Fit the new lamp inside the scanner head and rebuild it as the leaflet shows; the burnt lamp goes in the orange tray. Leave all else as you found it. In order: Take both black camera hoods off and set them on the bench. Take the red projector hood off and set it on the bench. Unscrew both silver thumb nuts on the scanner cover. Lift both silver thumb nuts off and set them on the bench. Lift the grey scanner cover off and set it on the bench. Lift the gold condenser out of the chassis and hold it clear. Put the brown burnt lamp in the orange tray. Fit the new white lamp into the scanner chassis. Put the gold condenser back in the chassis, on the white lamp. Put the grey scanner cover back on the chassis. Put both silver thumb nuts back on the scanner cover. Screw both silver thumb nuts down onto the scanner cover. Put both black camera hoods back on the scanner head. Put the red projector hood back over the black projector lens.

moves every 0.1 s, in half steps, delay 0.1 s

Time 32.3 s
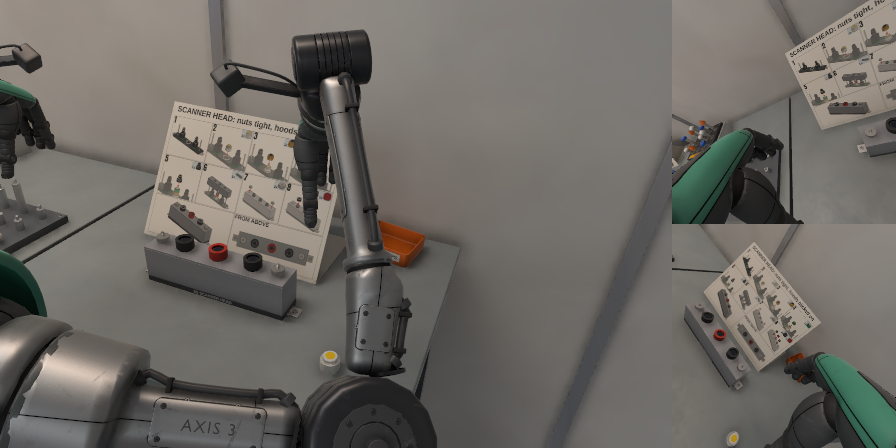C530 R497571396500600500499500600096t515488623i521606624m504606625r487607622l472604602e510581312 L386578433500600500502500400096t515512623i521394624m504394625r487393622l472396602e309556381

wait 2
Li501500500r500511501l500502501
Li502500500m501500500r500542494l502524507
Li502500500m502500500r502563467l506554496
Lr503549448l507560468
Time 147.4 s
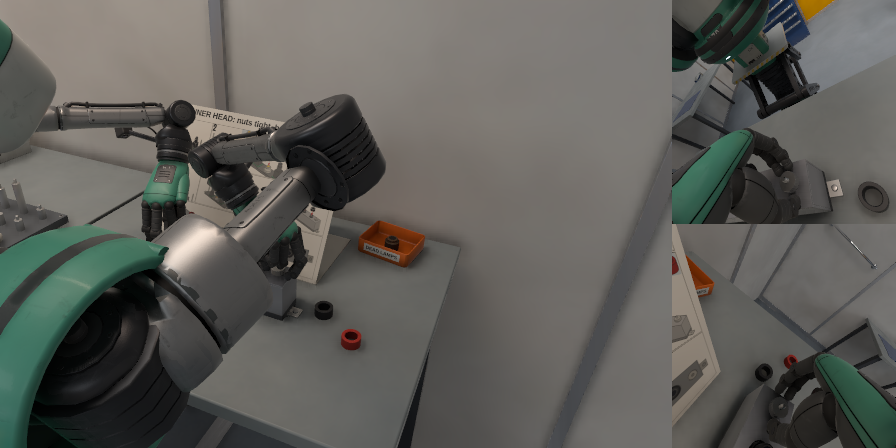C530 R484624430500600500598500482030t515524624i523569626m506569625r490541564l478539559e505546372 L426625454499600501484499599029t515475624i524431625m506431625r490460564l479460556e361567430

R504498499500376500500r500500502e558468436 L499498498499372498500r500500502l500500502e376492485
R504500499500376500500 L499498498499372498500
R501500497500374500500e569490414 L499496498499374498500l500500502
R501502497498382501500e575520412 L499500498499382498500e407480466
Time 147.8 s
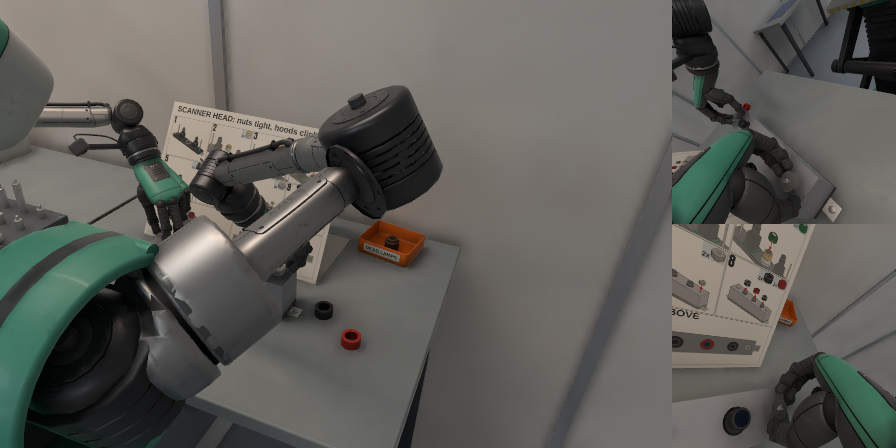C530 R484624430500600500583500556030t515524624i523569626m506569625r490541565l478539560e514541361 L426624454499600500419499559029t515475624i524431625m507432625r490460566l478460558e342566427

R502502499499396503500 L502498499499394498500l501500501e431462467
R505500502501406502500 L502496499499404498500
R504500500501414502500 L501498497499414498500e472450479
R503500501501420502500 L499500496502420499500
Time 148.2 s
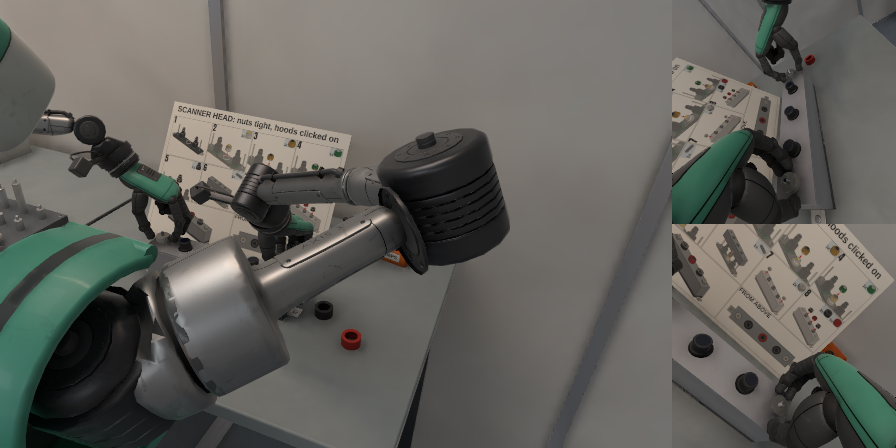C530 R484624430501600500523500597030t515524624i523569626m506569625r490541566l479539560e527545345 L426625454499600499401499489030t515475624i524431625m506431625r490460566l479460560e328559421

R503500501499424503500 L499500498500424500500e493484492
R503502501499426503500 L499500498500424500500e498516501
R502500506499428503500e517538484 L499500503500424500500
R500498506501428502500e519566494 L501496502502424499500e509500507
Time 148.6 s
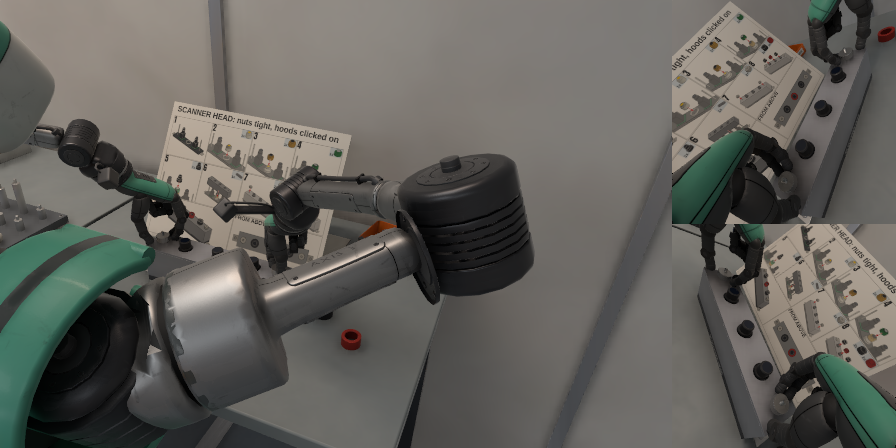C530 R484624430501600500470501595030t515524624i523569626m506569625r490541566l479539560e530547339 L426625453500600500420500440030t515475624i524431625m506431625r490460566l479460560e326556419

R503502501499424503500e514574503 L502500499501424502500
R502500499499418503500 L502500499499416503500
R500500500499410503500 L503500501499410503500
R497500503498400501500 L501502502499400503500e587492530
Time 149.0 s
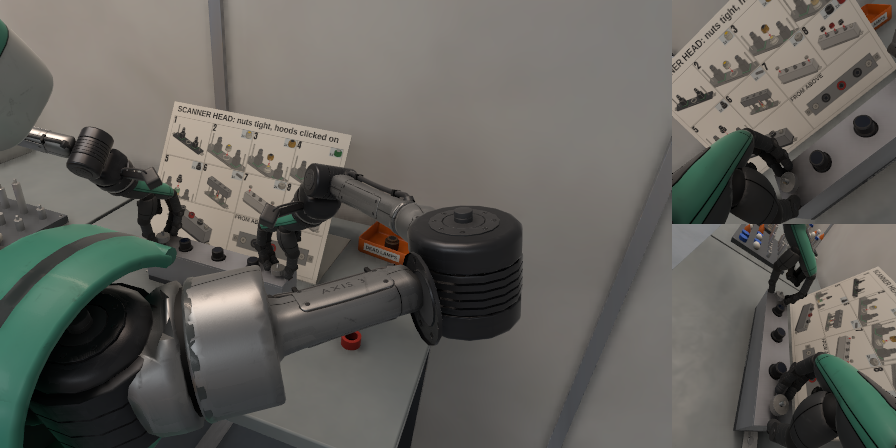C530 R484624430501600500425500566030t515524624i523569626m506569625r490541566l479539560e533559339 L426624453501600500464500407030t515475624i524431625m506431625r490460566l479460560e332555422

R497500503498388501500 L499502503499386503500
R496500501498378501500 L500500500499376503500e617498524
R495502498498374501500e435514601 L501500497499374503500
R495500498498372501500 L501498497500374504500e613500506
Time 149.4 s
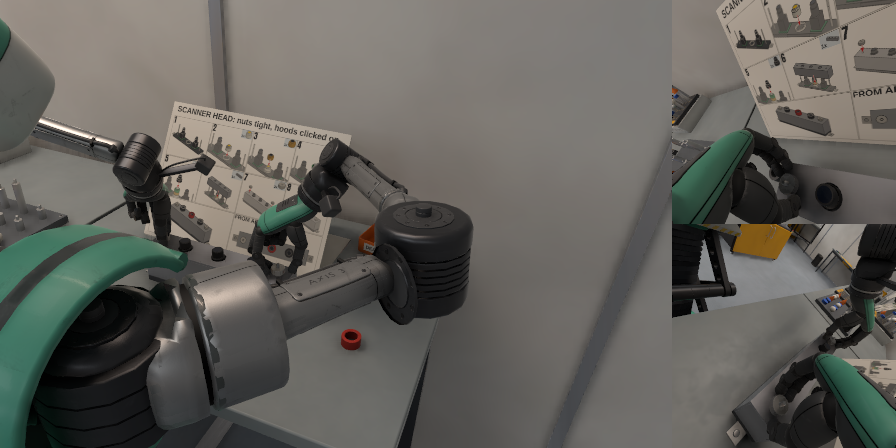C530 R484624431500600501402500481029t515524624i523569626m506568625r490541566l479539560e523567359 L426624454502600500552499414030t515475624i524431625m506431625r490460566l479460560e356555429

R496498500499372498500 L499500496498374505500e609474493
R497498499499374496500t500505500i500494499m500496500 L499498498497374503500t500496500i500503500m500504500e603458482
R499498498499374496500 L501496497499372503500e587472480
R500496500497402497500i500494500m500496500 L503494497498400501500t500496500i500503500m500505500e558494488
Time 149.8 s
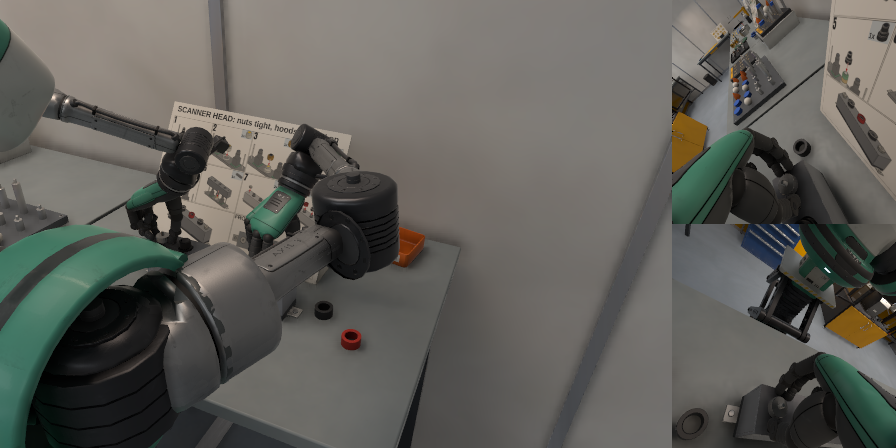C530 R483624430499600501443500418025t515526624i523566625m506567625r490541566l479539560e511567372 L426625454500600501597500474026t515474624i524432625m506433625r490460566l479460560e371551427

R500498500497450497500t500499500i500496500m500496500 L501496497498450501500t500501500i500503500m500505500
Ri500501500m500496500 L499498498i500503500m499500500
R501500497500502496500m500496501 L501500497498504501500i500503501m500499500
R500500500501506497500m500496500 L504500499498506501500i500503501
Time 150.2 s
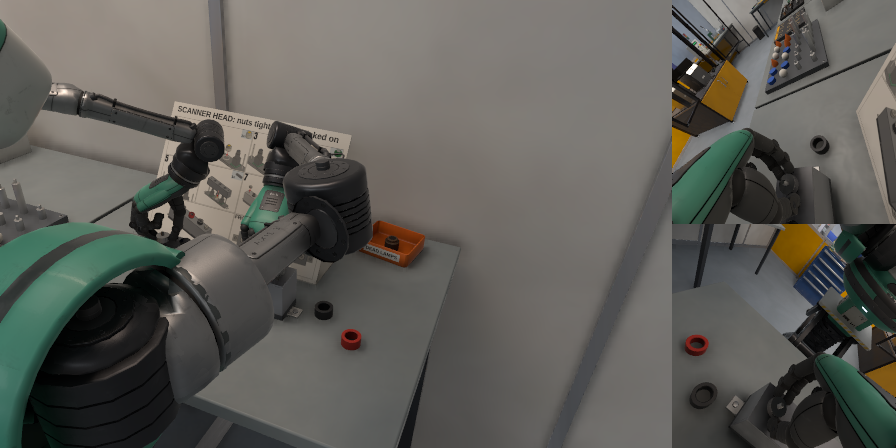C530 R483624430499600500473499404022t515526624i524564625m506562625r490541566l479539560e503565377 L426624454500600501600500507023t515474624i524436625m506436625r490460566l479460560e378551426

R501500502501508497500m500495500 L502500499500508500500i500504500
R501500502500532500500t500502500m500499499 L499500498499532498500t501496499i500503499m500502499
R503500501502576499500t501509498i500497499m500496498r500500499l500500499 L499498498499576498500t501487497i499506497m500506497r500500498l500500498e471468499
R504502500502610499500t501516496i499493498m500493496r500500497l501500497 L500500500500610500500t502480494i498510496m499510496r500500497
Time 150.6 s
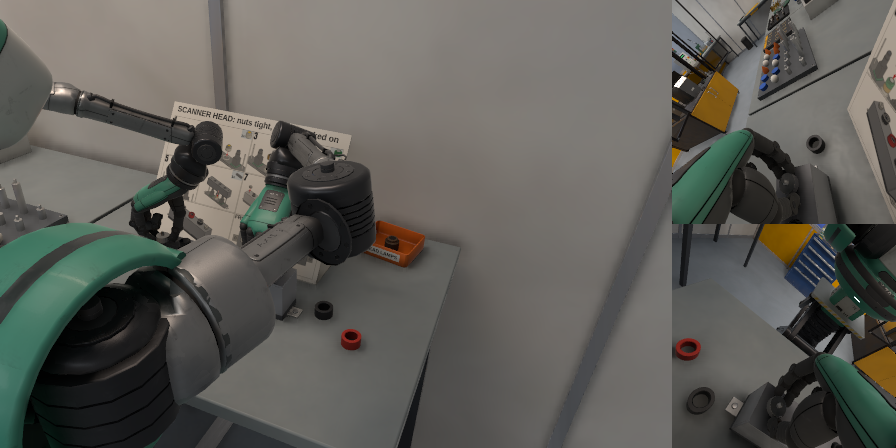C530 R483624431500600500449500414019t515528624i524565625m506559625r490541565l478539560e507566375 L426625454501600500598499481019t515472624i524438625m506437624r490460566l479460559e376548426

R506500498500624500500t502521493i499490497m500490495e581502429 L499498498502622499500t502480494i498510497r500500497l500500497
R506500498501626502500t503519494r500500497l501501497 L499498498502624499500t501481494r500500497
R504500499503626501500t505519494m499489496r500500497l501500497e583492402 L497498499500624500500r500500497l501499498
R505500496503626501500l500500498 L497498499500624500500r500500497l501499498
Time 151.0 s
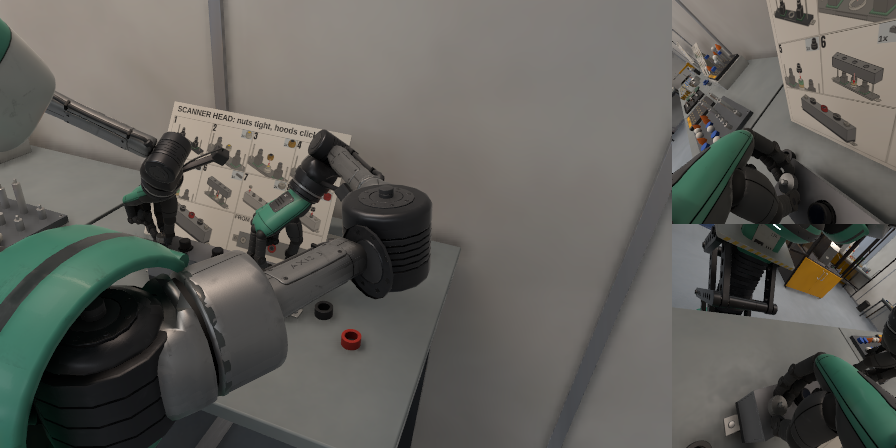C530 R483624431501600500404501472015t513531623i524563625m507559625r490541562l479540556e519567364 L426625454500600500558500419017t516470624i523439625m505438624r490460562l479460556e366543425

R505500496501626502500m499490496r500500497l500500498e561480396 L497498499499622498500t500481494r500500497l500499498
R504500494501618502500 L497498499501616497500e384524486
R502500495503604501500i498490497r500501497l500501498 L497498499501602497500t499482494r500499497l500500498
R501500493502594499500e516458448 L497498499501592497500
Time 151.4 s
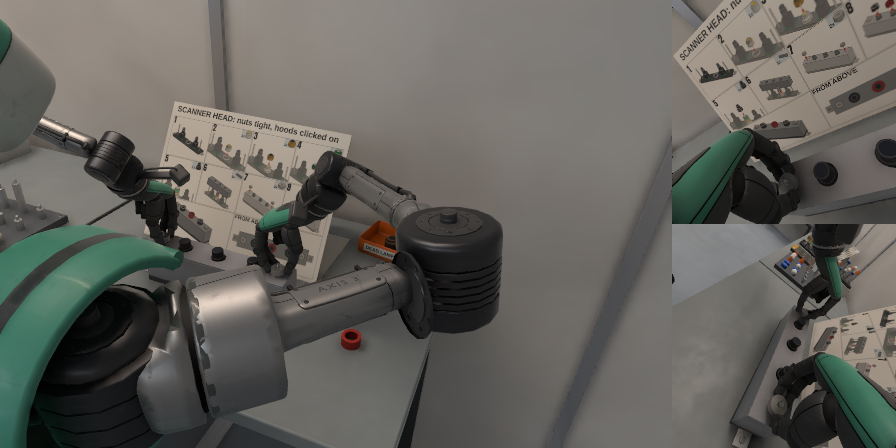C530 R484624431501600500420501560015t514531624i524563625m506558625r490541558l479540553e532562342 L426625454499600500471500404016t516470624i523438625m505438624r490460559l479459553e339545422

R501500493503586501500 L498498501501584497500l500499498
R500500494503580501500t504518494r499501499l500501499 L498498501499580498500
R498500494500578500500e500482489 L496498501499576498500m500508497r500499499l500499499
R498500494500576500500e499506503 L499498503499574498500
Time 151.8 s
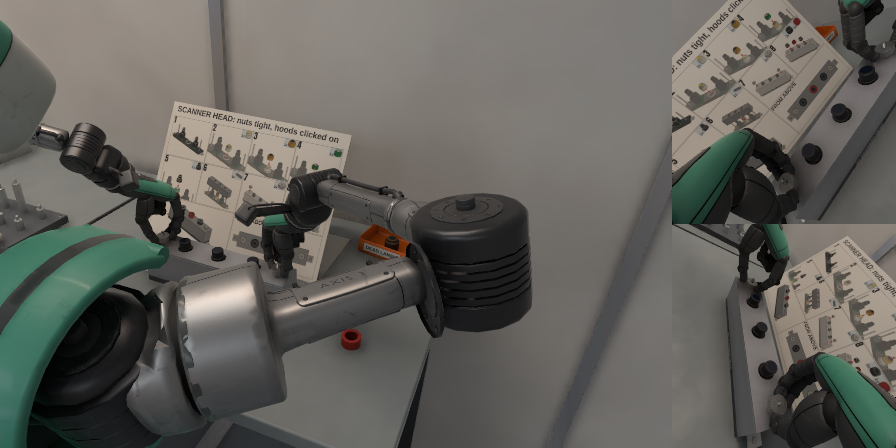C530 R485624431500600500465500594015t515531624i524564625m506558625r490542557l478541552e533555337 L426625453499600500423499436017t515469624i523438625m505438624r490459557l478458552e329548419

R497500497500574500500e503530507 L499496503499572498500e478536500
R497500497502574499500e499534518 L499496503499572498500t499483494i499510496r499499499e482562509
R497500497502576499500 L500498504499572498500e491572510
R495498498502582499500 L500496504499580498500
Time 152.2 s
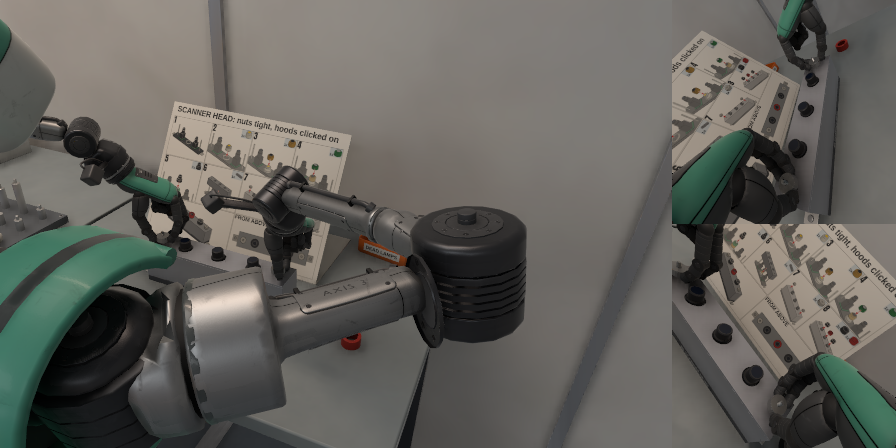C530 R485624430500600500510500599015t515531624i524564625m506558625r490542557l478541552e533559338 L426625453499600500403499476016t515470624i524439625m505438624r490458556l478458551e327554420

R496498500500590500500 L499496503499590498500
R496498500500600500500 L500498504499600498500
R496498500499612498500e447494593 L500496504499612498500
R494498502501622497500e430488599 L501496504497620499500e603518536
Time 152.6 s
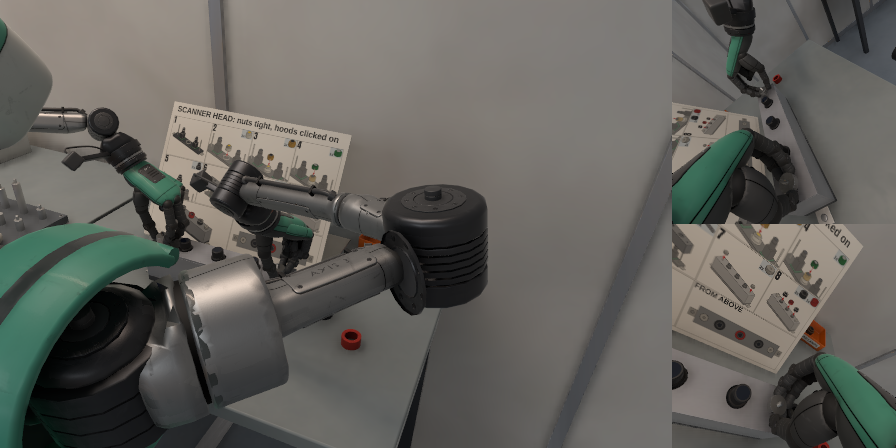C530 R485624430499600500568501573015t515531624i524564625m506558625r490542557l478541552e528559350 L426625453500600501408499540016t515469623i524438625m505438625r490458556l478458551e332564424

R494498502501626497500e422492596 L501496504498624501500
R494498502499624498500e417476583 L501496504500624500500
R496498501499624498500e410452571 L503498501500624500500
R499496503499626498500t502511497i499495499m500495498e409446558 L503496501501624502500t499491497i499506498m500505498
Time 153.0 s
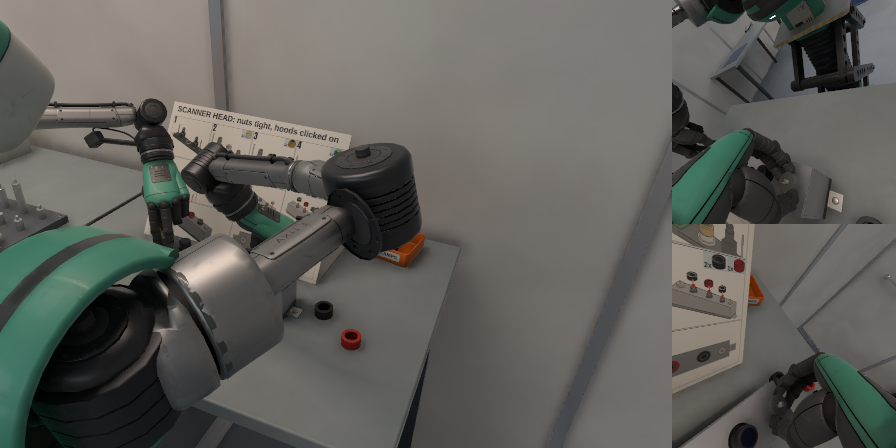C530 R484625430499600500600501495015t514531624i524563625m506558625r490542557l478541552e514557368 L426625454501600501471500596016t515469623i524438625m505438625r490458556l478458551e353567429

R500496504501626497500t500501500i500499500m500499500e422470547 L503496501501626502500t500499500i500501500m500501500
R500496504501604497500t500499500i500501500m500501500 L502496499501604504500t500501500i500499500m500499500
R501498502500558500500t501499500i500501500m500501500 L502498499500556504500t500501500i500498500m500499500
R501498502500520500500t501498500i500502500m500501499 L500498500500518504500t500502500i500498500m500498500
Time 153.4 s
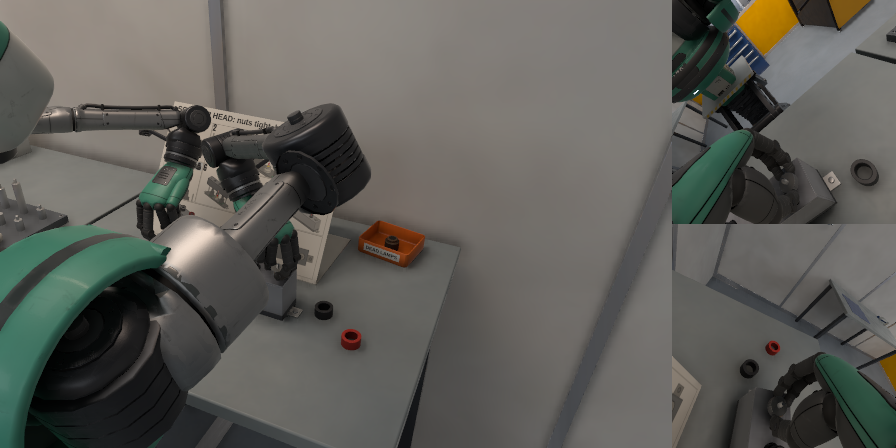C530 R483624430500600500567500426019t513528624i524564625m506561626r490542557l478541552e499552378 L426624454501600500547500588020t515471624i525436625m505436625r490458556l478458551e374566429

Rt501498500i500503500m500502499 Lt500502500i500498500m500497500
Rt501496500i500504500m500508499r500500502l500499502 Lt500503500i500497500m500497500
Rt501497500m500509500r500499504l501498503 Lm500497500r500501502l500501502
Rt501499500m500506500r500499503l501498505 Lt500502501i499498500r500501504l500501503
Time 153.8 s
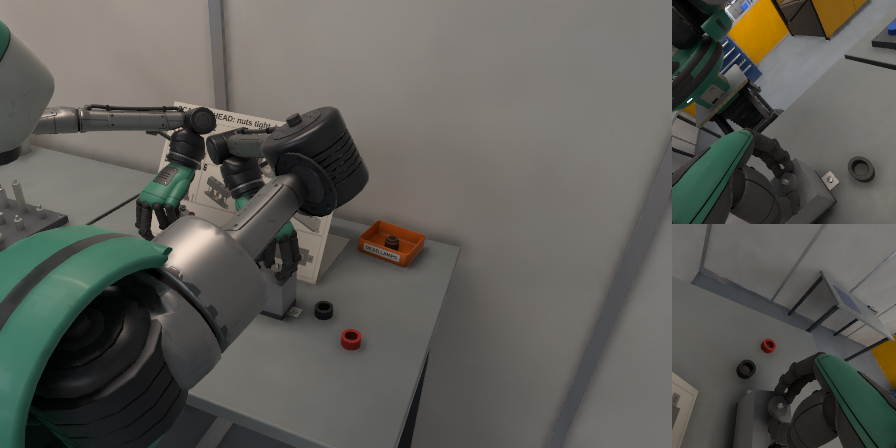C530 R483624430500600500566500425029t514524624i524568625m506568625r490542559l478540554e499552378 L426624454500600500548500588026t515474624i525433625m505432625r490458556l478458552e375566429

R502500499500478500500r500499506 L500500500500478500500m501498500l501502505
R502498499500432500500l500500504e515472483 L500500500502432499500t500501500i499499500r500501506l500501503e459504506
R502498499500392500500r500500504 L498498501500392500500t500501500i500499500l501502503
R501498497498376501500e541456458 L497496499500376500500r500500504l501501503e398502504
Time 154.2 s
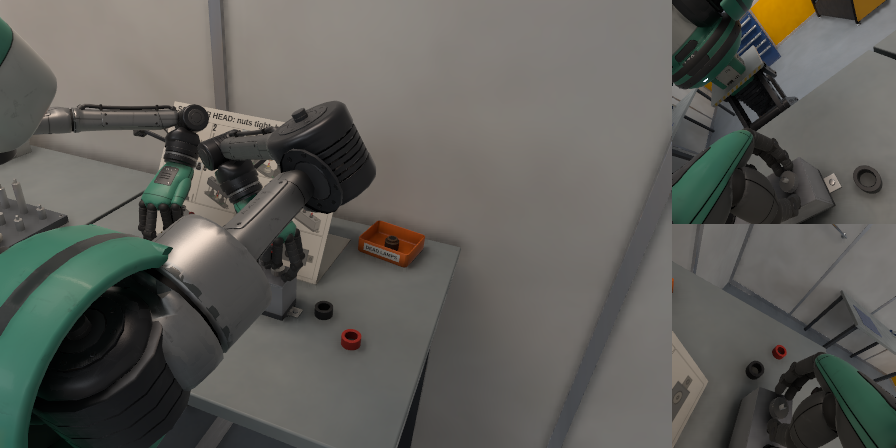C530 R484624430500600500590500457030t515525624i524569625m506570625r490541565l478539559e502548375 L426625454499600501510499600029t515475624i524431625m506431625r490460563l478460556e367567430

R501500497498376501500 L497498499499374498500r500500502
R504500499498376501500e558466436 L499496498499374498500r500500502l500500502e374494488
R504500499500376500500 L500496500499372498500l500500501
R501500497500374500500 L499498498499372498500e381482468
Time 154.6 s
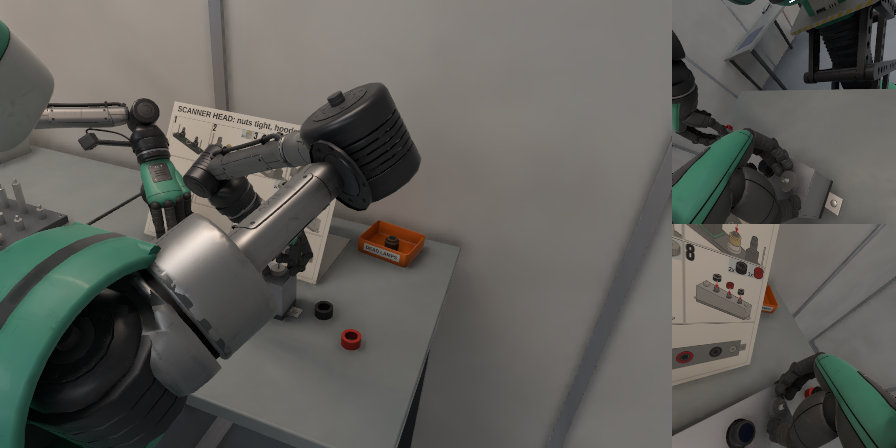C530 R484624430500600499595500533030t515525624i524569625m506570625r490541565l478539559e510542366 L426625454499600501438499578030t515476624i524431625m506431625r490460566l479461559e350567429

R499500498500380500500e578520410 L501498497499378498500
R502500499501392502500 L501498497499392498500
R506500500499404503500r500499501 L502498499501402497500e448462471
R504500500499412503500 L501500497501412497500
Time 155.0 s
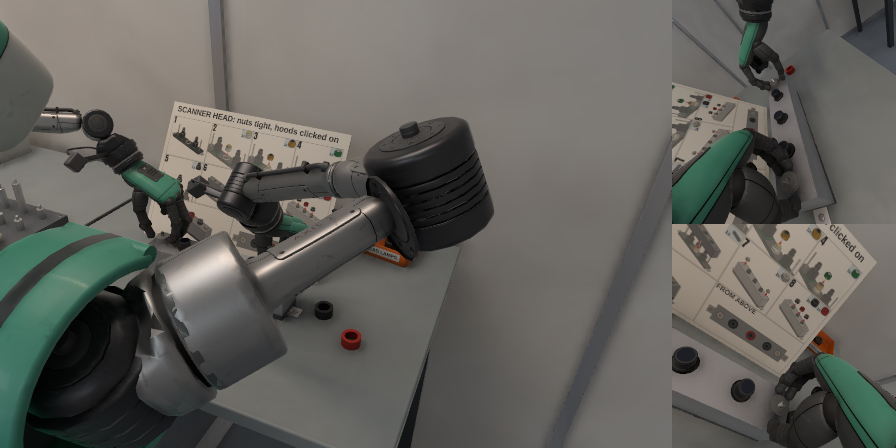C530 R484624430500600499534501594030t515525624i524569625m506570625r490540566l478539559e527545346 L426625454499600500400499500030t515476624i524431625m506431625r490460566l478461559e328561421

R503500501501420502500 L501498497499420498500
R503500501501424502500 L499500498499424498500e493480492
R503502501499426503500 L499500498500424500500e497506499
R501500504499428503500e516534485 L499500498501424502500
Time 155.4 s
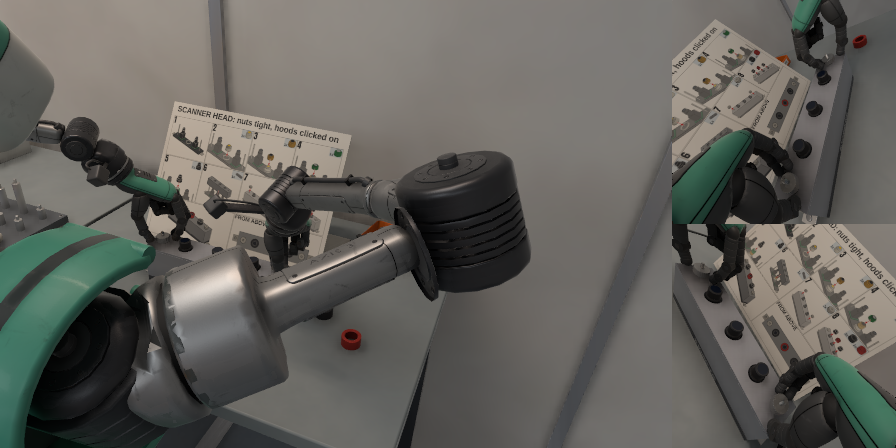C530 R484624430501600500479501598030t515525624i524569625m506570625r490540566l478539559e530547339 L426625453500600500415500448030t515476624i524431625m506431625r490460566l478461559e325557419

R500500504501428502500 L501500502500424500500
R501500504501426502500e513568501 L501500502500424500500
R501500502499418503500 L500500500499418503500
R502502499498412501500 L502500499499412503500
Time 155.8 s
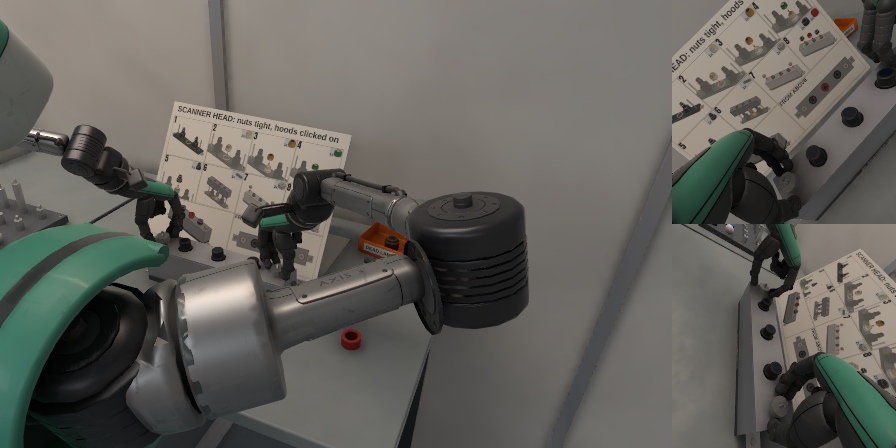C530 R484624431501600500438500579030t515525624i524569625m506570625r490540566l478539559e533555338 L426625454501600500448500415030t515476624i524431625m506431625r490460566l478461559e328557421

R498500501498402501500 L500500500499402503500
R499500503498390501500e468530575 L500500500499390503500e600494529
R496500501499378503500 L500500500499378503500
R496500500498374501500e437516601 L500500500500374504500e616508520
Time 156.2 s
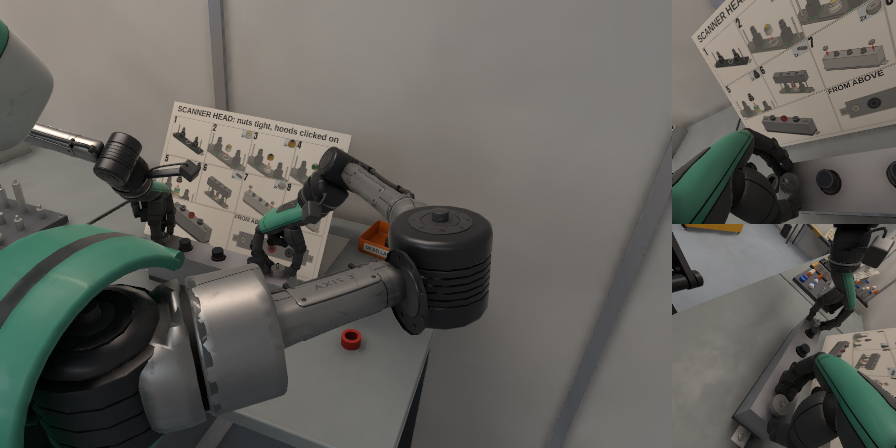C530 R485624431500600501400500508028t515525624i524569625m505566624r490540566l478539559e527566353 L426625454502600500527499404030t515476624i524431625m506431625r490460566l478461559e349556428

R493500499497374499500m501504502 L499500498498374505500e611502509
R494498500499374498500 L499500496498374505500e613474496
R496498500499372498500t500504500i500496500m500497500 L500500496497374503500t500496500i500505500m500504500e605454483
R499498498499372496500m500494500 L501498497499372503500t500495500m500505500e593464480
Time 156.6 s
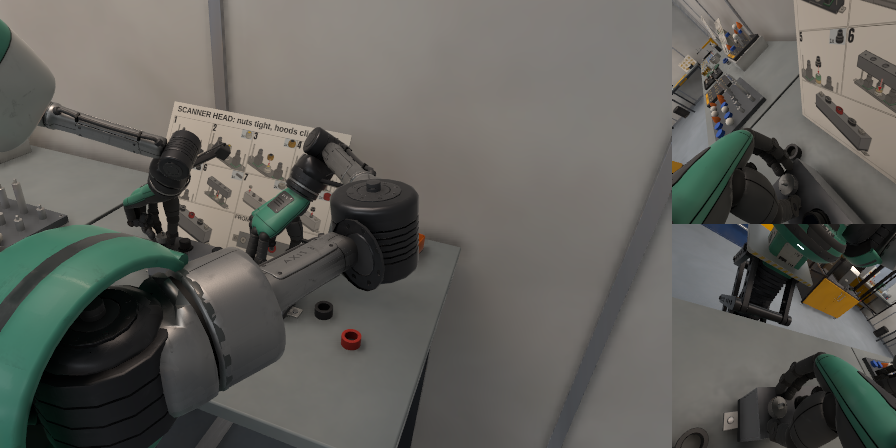C530 R483624431499600501423500436029t515525624i524569625m506570626r490540566l478539559e516567367 L426625454500600500587500450030t515476624i524431625m506431625r490460566l478461559e365555429

R501496497499392496500t500504500i500496500 L504496499498392501500t500495500i500505500m500505500e567484484
R500498500499440496500t500499500i500496500m500495500 L502496499498440501500t500501500i500505500m500505500
R500500500498482494500i500496500m500494500 Li500505500m499500500
R502498499499502496500i500498500m500494500 L501498497500502500500t500497499i499501499m500502499
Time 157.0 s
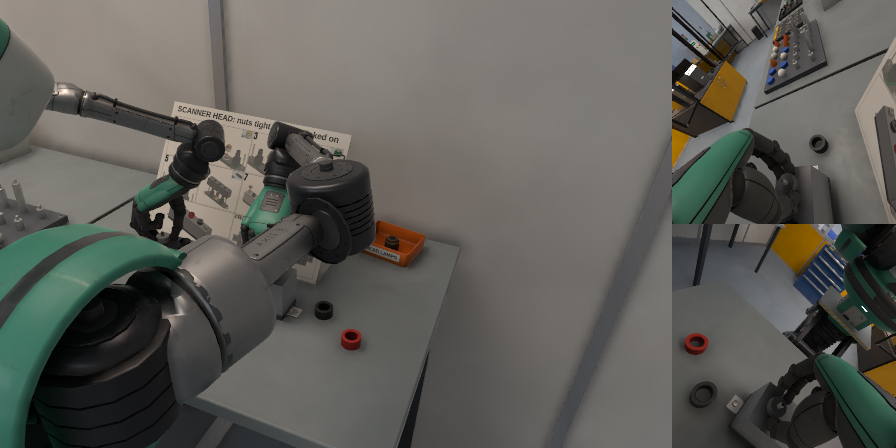C530 R483624430499600500473500404021t515526624i524563626m506562626r490540566l478539559e504566377 L426625454500600500600500508021t515473624i524438626m506436626r490460566l478461559e379550426

R502498499501506497500i500501500m500494500 L501498497500506500500t501488497i499504498m500505498r500500498l500500499
R502500499501508497500i500501500m500497500 L502500499500508500500t502482495i498507497m500507497r500500497l501500497
R503500501501524497500t500507499i499496499m500496498r500501499 L500500500500524500500t501486497
R503502501500566500500t501515497i499491498m500493496r500500497l501500498 L499500498500566500500r500500497l501499497
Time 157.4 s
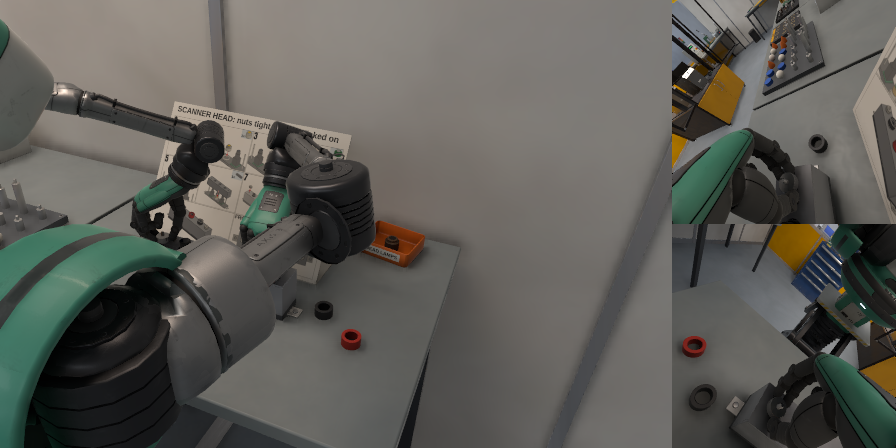C530 R483624430500600500469500405020t515526624i524564626m506559626r490540566l478539559e504566377 L426625454500600500600500503017t515469624i523437625m506437625r490460564l479461557e378550426

R503502501502604499500t502522494i498488497m499489494e559506455 L497500499500604500500r500500497
R504502500502622499500r500500497l501501497 L497500499500622500500t501486496i499508498l500500498
R504502500502626499500t503521493i498489496m499488494r500500497e584498419 L497500499500624500500t501483495i499509498m500507498r500500497l500500498
R504502500501628502500r500500497l501500498 L498500501500624500500t501481493i499509497m500508497l500499498
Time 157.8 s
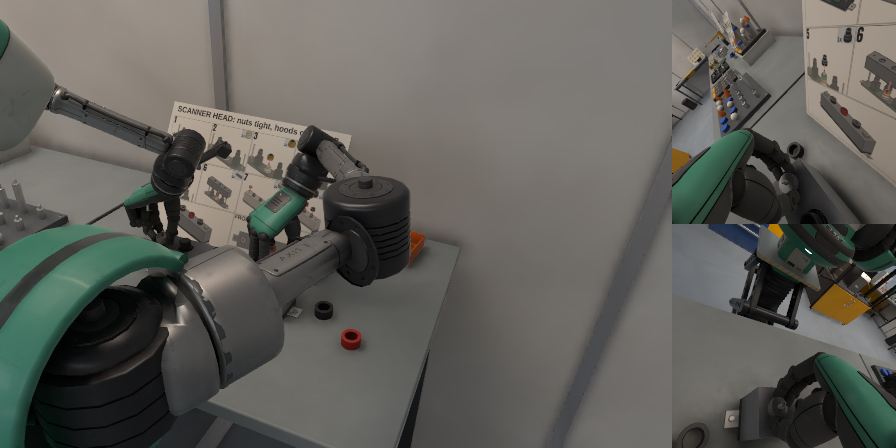C530 R483624431501600500415501448016t514529624i523561626m506559625r490540563l479540556e514567369 L426625454500600500578500437017t516470624i523438625m506438624r490460561l479460555e370545426

R506502500503626501500r500500497l500500498e576488398 L498500501500624500500t501480493i499510497r500499497l500499498e401480490
R507502497503626501500 L498500501501624497500l500499498
R505502496503622501500t504520494i498488496m500488495r500501497l500500498e548474405 L497500499501620497500r500499498e380522486
R505502496503608501500e531462423 L497498499501606497500
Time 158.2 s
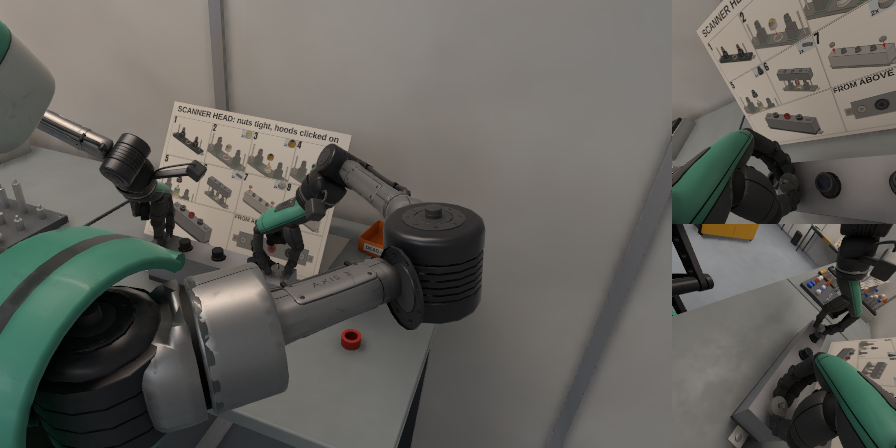C530 R484624431501600500409501542016t514530624i524562625m506559625r490540559l479540554e531563346 L426625454500600500492500400016t516469624i524438625m506438625r490459557l478459552e345543423

R505502496503596501500r500501498l500501498 L498500501502594499500e409534483
R504502494501588502500 L498500501501586497500t500481494r500498499l500499499
R504502494501582502500 L499498503499582498500
R502502495500576500500m499487494r500501499l500501499e502480484 L498498501499578498500
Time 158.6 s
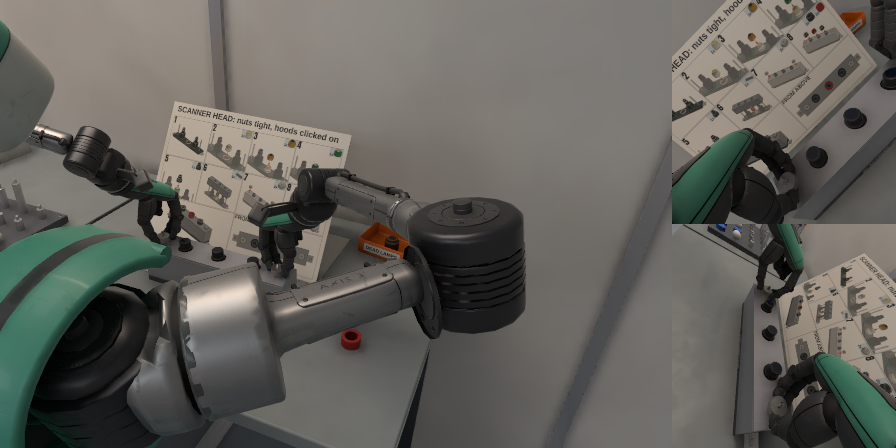C530 R484624431500600500445500584016t515530624i524562626m507559626r490541557l478541552e533557339 L426625454500600500440500420016t515469624i524438625m506437625r490458556l478458551e333547421

R501504493499574498500e502502495 L500498500499574498500
R500502496499576498500 L501498502501572497500
R500502496502576499500r499501499 L501498504501572497500
R500502496502574499500 L499498503499572498500
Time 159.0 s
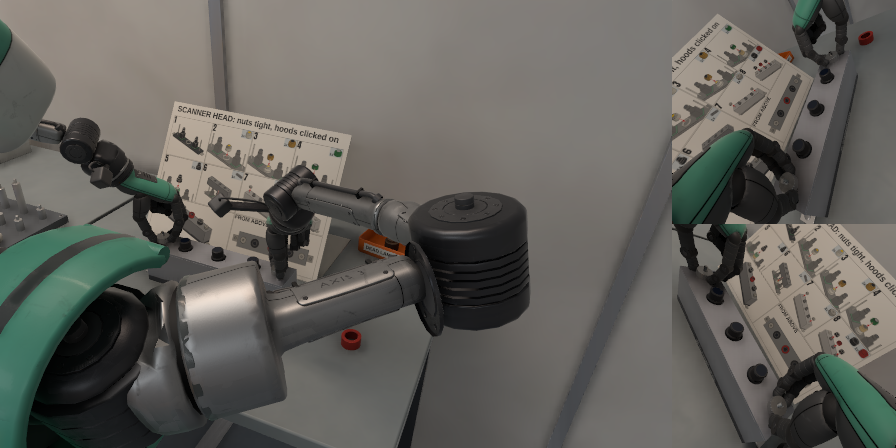C530 R484624431500600500501500600016t515530624i524562626m507559626r490542556l478542551e532555339 L426625453499600500406500467017t515469624i524438625m506437625r490457556l478458551e327552419

R499502496500580500500 L499498503499578498500
R499502496499588498500e471486561 L501498504499586498500
R497500497499594498500 L501498504499594498500
R497500497499606498500 L501498504500606500500
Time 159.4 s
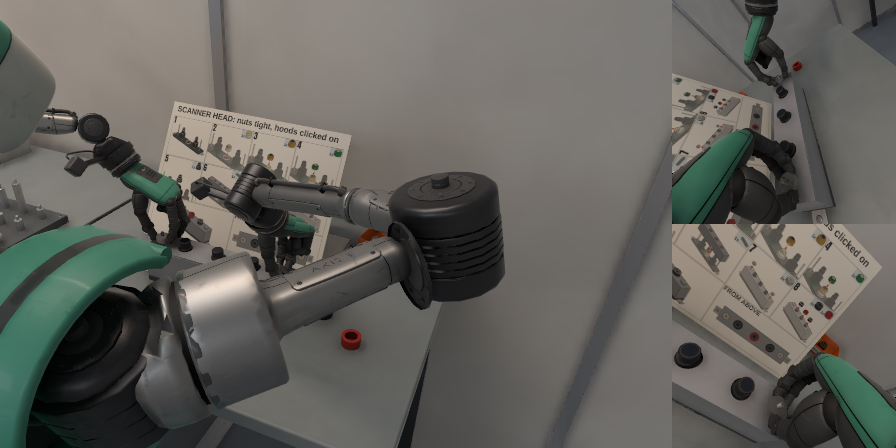C530 R485624430499600500550500587016t516529624i524562626m507559626r490542556l478542551e529555346 L426625454500600500401499517017t515469624i524438625m507437625r490457556l478458551e329559422

R497500499500618500500e437502594 L501498502500618500500e593524534
R496500500501624497500 L503498501500624500500
R496500500499624498500e426506584 L503498501500624500500e624512525
R496500500499624498500e419482571 L503498501498624501500
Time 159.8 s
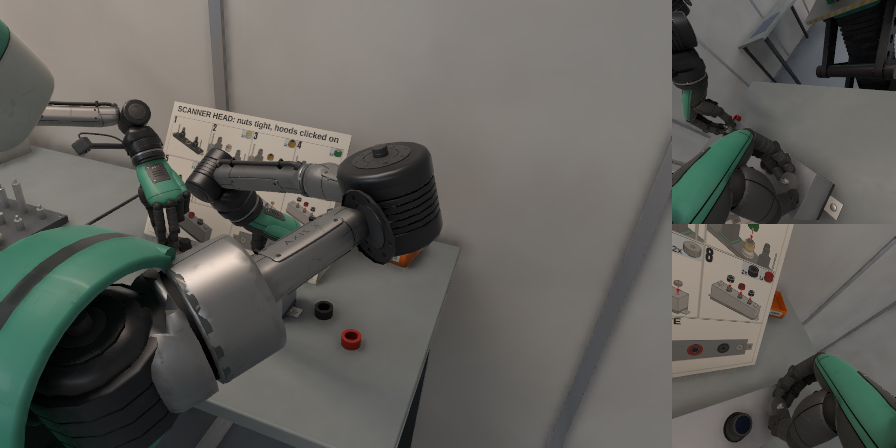C530 R484624430499600500599501512016t515529624i524561625m507559626r490542556l478542551e515555367 L426625454500600501455499589016t515469624i525438626m507437625r490457556l478458551e352565429

R496500500499626498500e412462561 L503498501498626501500
R496498501499626498500e419470550 L502498499501626502500
R496498501499614498500e440496537 L502498499501614502500
R499498503502572499500t507520494m499490496r500501500 L500498500501572504500
